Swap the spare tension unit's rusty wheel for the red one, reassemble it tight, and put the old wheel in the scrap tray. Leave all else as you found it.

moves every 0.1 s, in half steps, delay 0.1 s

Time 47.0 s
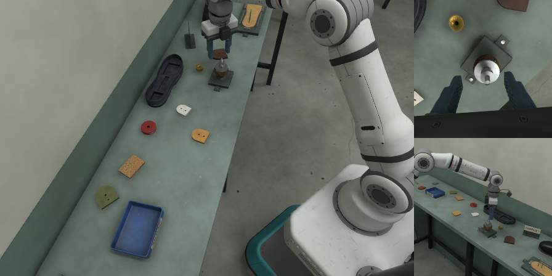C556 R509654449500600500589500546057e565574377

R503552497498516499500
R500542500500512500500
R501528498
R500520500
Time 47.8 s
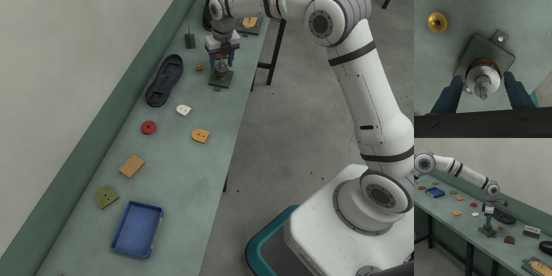C556 R511667447500600500594500534057e564576379

hold
R500498500500500500484
hold
hold
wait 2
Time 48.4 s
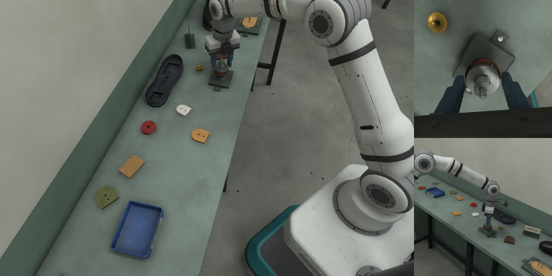C556 R511667447500600500594500534050e564576379

hold
R500492500
R500480500
R500456500
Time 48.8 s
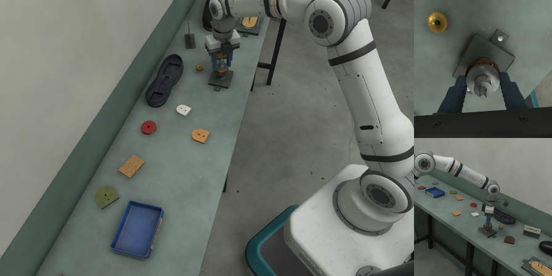C556 R511666447500600500594500534045e564576379

R500432500
R502426505
R507442514
R515464535
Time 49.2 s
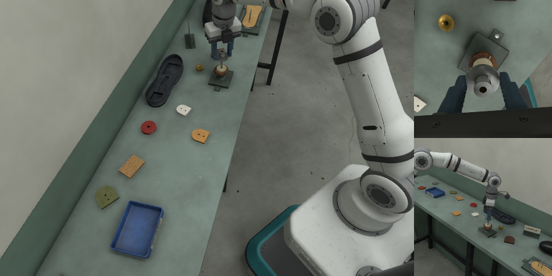C556 R511654448500600500594500534045e566573377

R526484560
R535502579
R536520586
R532540576
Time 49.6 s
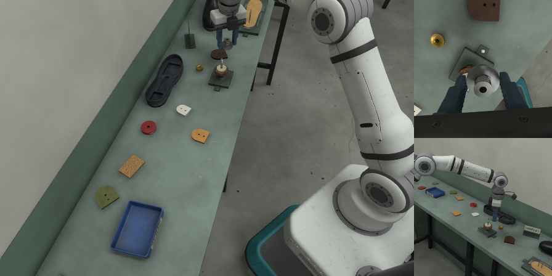C556 R516651458500600500594500534045e567577383

R524564554
R515584531
R507596514
R503590503
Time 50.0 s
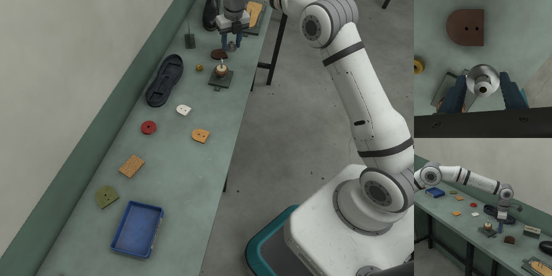C556 R521665470500600500594500534045e567587392

R501572498
R499550497
R499534497
R500522500
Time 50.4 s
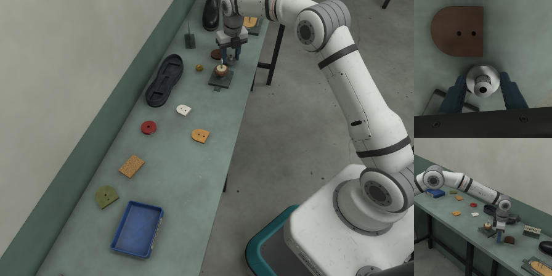C556 R521679471500600500594500534045e566592394

R500510500
R500502500500500500512
R501502498
hold
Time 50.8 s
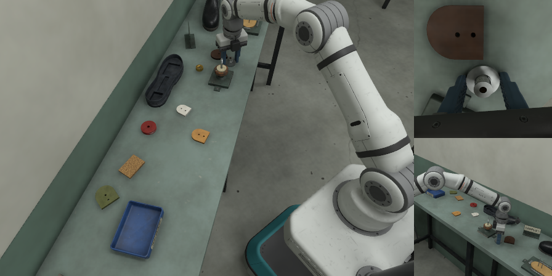C556 R521681471500600500594500534045e565593395

hold
hold
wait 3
R500488500
R500472500
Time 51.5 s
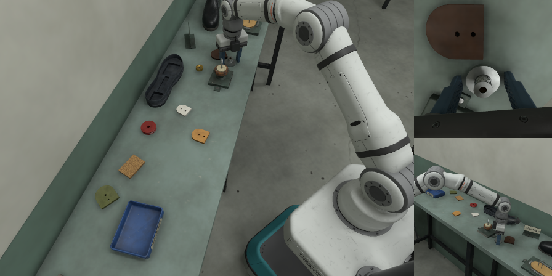C556 R521682470500600500594500534057e566593395

R500444500
R500424500
R498404499
R497400492
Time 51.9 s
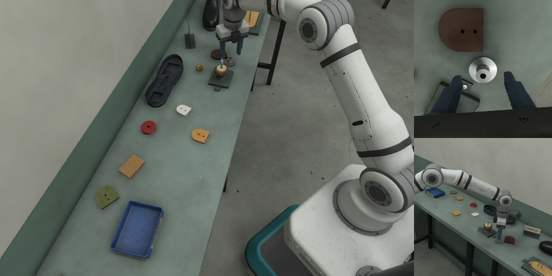C556 R521670470500600500594500534057e566589393

R490414474
R481436454500500500490
R468464429
R464484414
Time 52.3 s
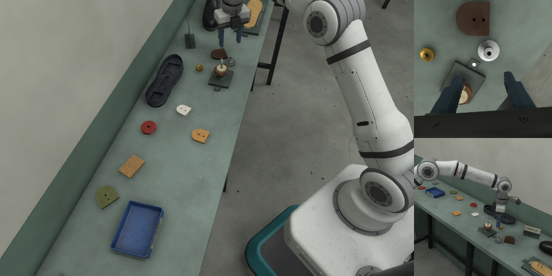C556 R518654464500600500594500534057e567582388

R465502416
R473514433
R484540458
R492558479
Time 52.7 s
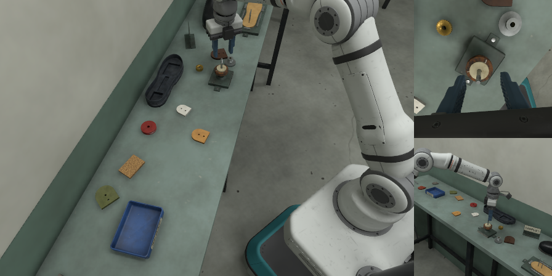C556 R512654450500600500594500534047e566574378

R497560492
R499548497
R501534498
R500522500
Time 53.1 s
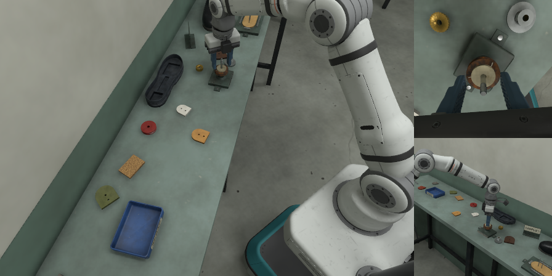C556 R511665447500600500594500534047e564575378

R499512502
hold
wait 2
R501498498500500500484
hold
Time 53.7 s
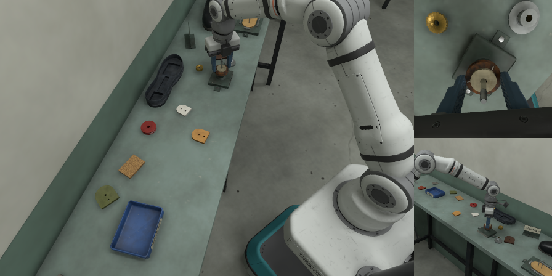C556 R511668447500600500594500534047e564576379

hold
R500500500
hold
hold
R502496501
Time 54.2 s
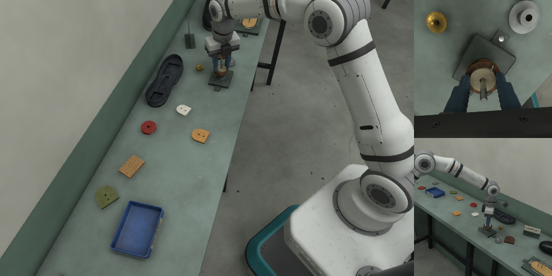C556 R511668447500600500594500534035e564576379

R502490501
R500476500
R500460500
R498446499
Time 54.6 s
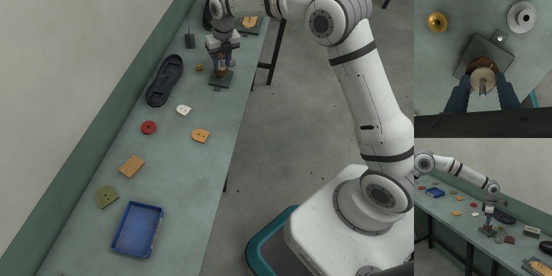C556 R511665447500600500594500534035e564575379

R500440500
R499444493
R498452484
R496466461
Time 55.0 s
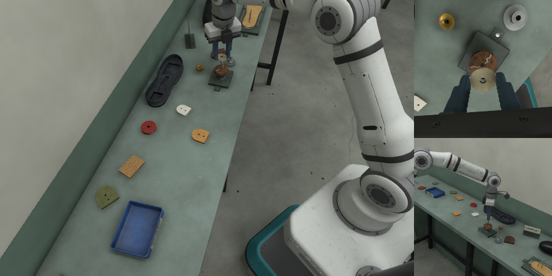C556 R511655447500600500594500534035e566572376

R492482435
R487500415
R487516407
R489538416
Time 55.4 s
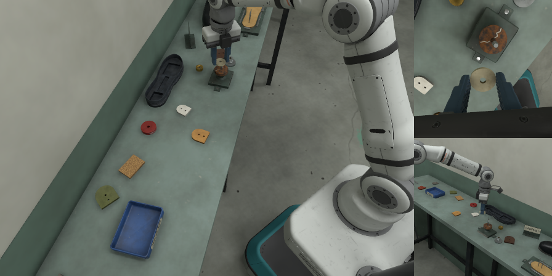C556 R509652433500600500594500534035e568566368

R493562438
R495584463
R498598484
R500592496
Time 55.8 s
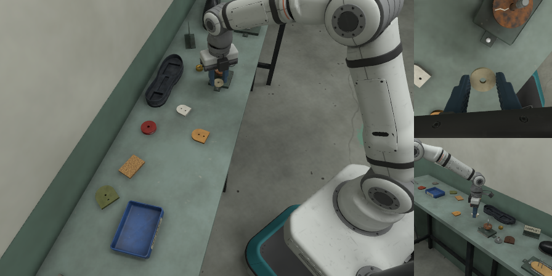C556 R508665422500600500594500534035e567564363

R500574500
R500552500
R501536498
R501522498
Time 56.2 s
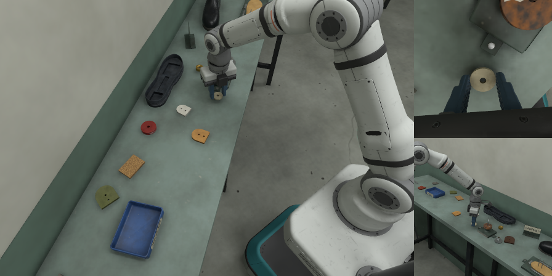C556 R508679422500600500594500534035e562569367

R500510500
R500502500500500500512
hold
R502500501
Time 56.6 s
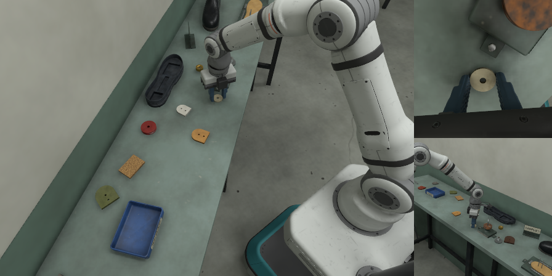C556 R508681422500600500594500534035e561570368

hold
hold
hold
R500488500
R500470500
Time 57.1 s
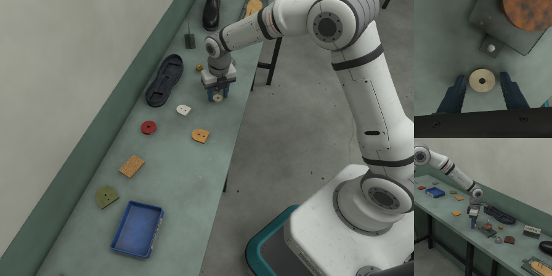C556 R508681422500600500594500534047e561570368

R500442500
R500418500
R500402504
R501400513500500500516
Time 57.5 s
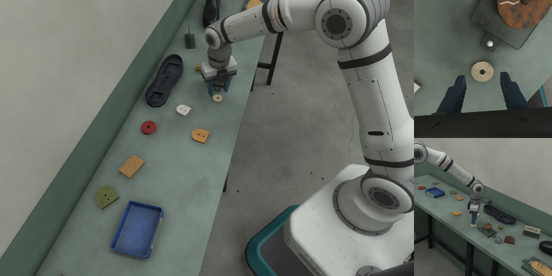C556 R508671422500600500594500534047e564566365

R504418535
R507442558
R511470584
R514490596
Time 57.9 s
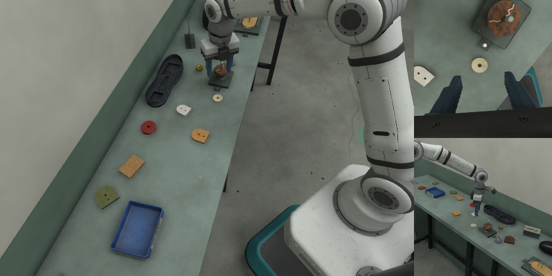C556 R508654428500600500594500534062e568564365

R513508589
R509524568
R505548537
R502568516
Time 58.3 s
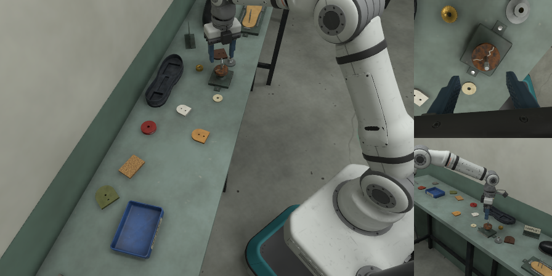C556 R511654444500600499594500534063e566572375

R501570503
R500556500
R501536498
R501522498
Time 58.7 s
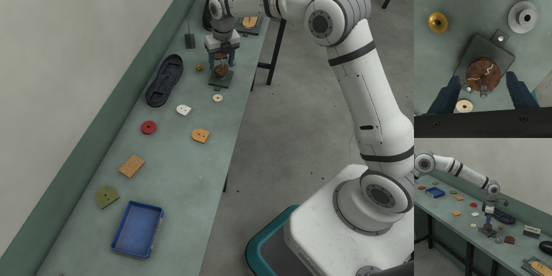C556 R511667447500600500594500534063e564576379

R501512498
hold
hold
hold
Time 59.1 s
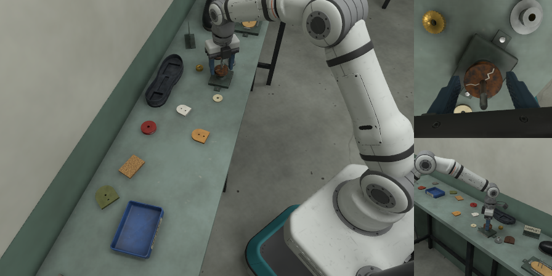C556 R511671447500600500594500534063e564577379

R500498500500500500484
hold
hold
hold
hold
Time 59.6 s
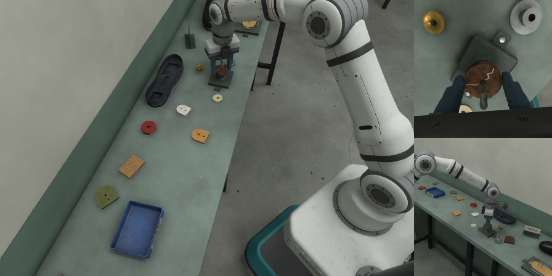C556 R511671447500600500594500534051e564577379

hold
R500494500
R500486500
R500468500
R500448500
R500432500
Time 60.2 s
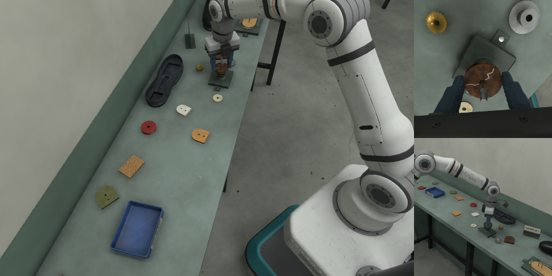C556 R511667447500600500594500534051e564576379

R500426500
R496434494
R484446486
R464464468
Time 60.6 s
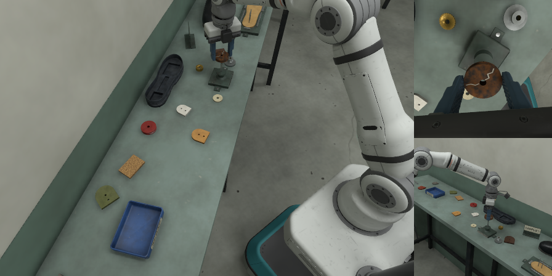C556 R511655447500600500594500534051e566573376

R442482448
R425498432
R417506421
R423524428
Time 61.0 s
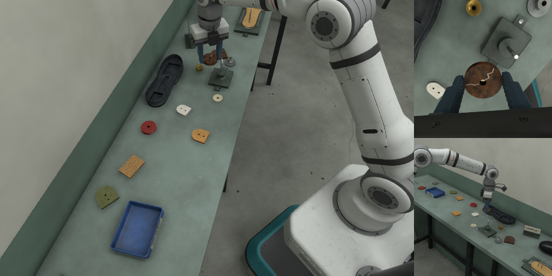C556 R498651436500600500594500534051e562571371

R437548441
R458576462
R480598480
R494602493
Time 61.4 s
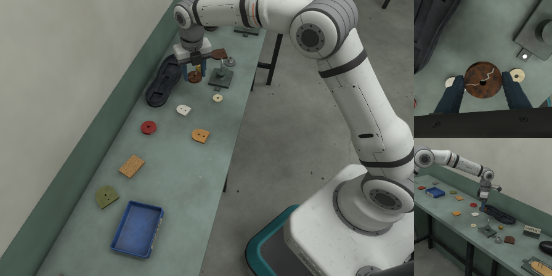C556 R487662425500600500594500534051e554574368

R501588498
R501562498
R501540498
R500524500
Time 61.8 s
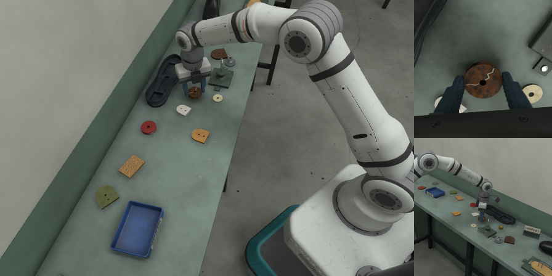C556 R487678425500600500594500534051e551580371

R500512500
R500504500500500500512
hold
hold
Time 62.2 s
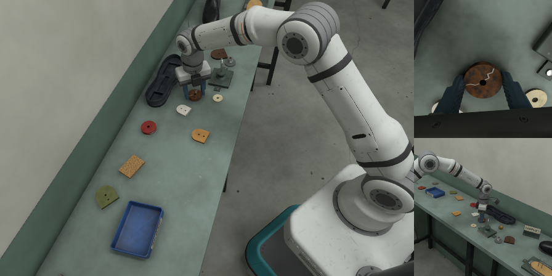C556 R486681425500600500594500534054e550581371

hold
hold
hold
R500486500
R500466500500498500500
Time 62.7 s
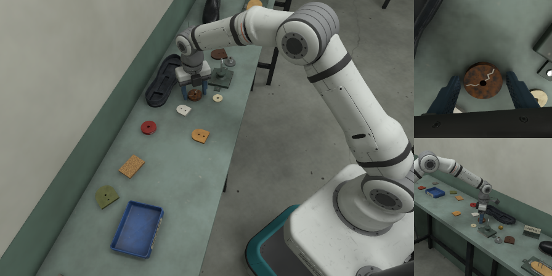C556 R486681425500600500594500534063e550581371

R500434500500496500500
R500410500500494500500
R497394497500492500500
R490394489500490500503
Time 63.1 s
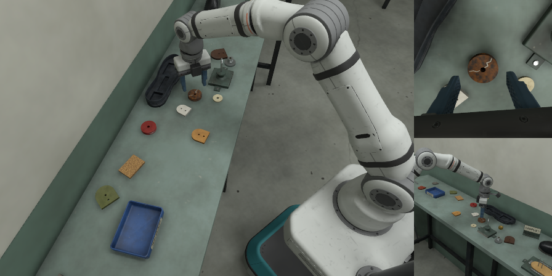C556 R486670425500600500593500536063e552577369

R471418472500486500500
R452446455500482500500
R432476437500478500500
R420492425500474500500
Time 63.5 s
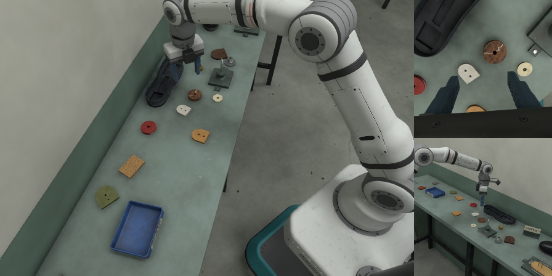C556 R480652418500600500589500547066e553574364

R413500415500472500500
R411502414500472500500
R411502414500474500500
R416510419500474500500
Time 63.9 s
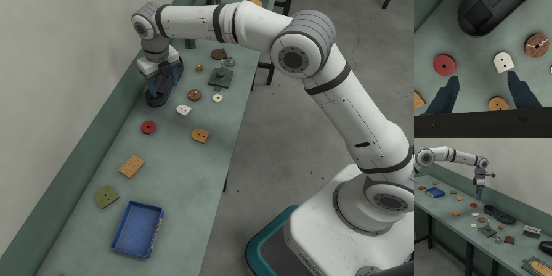C556 R462652402500600500578500563066e544578358

R429530433498476499500
R448552450499478502500
R469576471499482502500
R485586485499484502500
